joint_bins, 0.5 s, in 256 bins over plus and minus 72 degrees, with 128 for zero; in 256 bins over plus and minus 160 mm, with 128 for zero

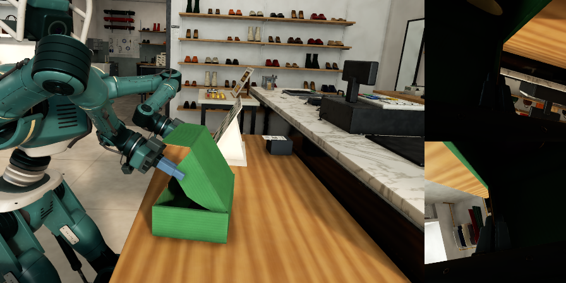R joints 118 27 -130 136 -151 83 131, 464 -118 178, 88 -2 -47, 6 100 6, 3. L joints 100 39 -113 137 -159 93 115, 469 139 182, 90 7 -44, -11 99 -7, 3. Torso joints 354. Base. Camera 634 -893 484, -11 96 -26, 99 13 5

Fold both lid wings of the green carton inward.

124 125 123 131 117 135 134 11 132 124 114 131 118 129 137 11 127 128 128 128
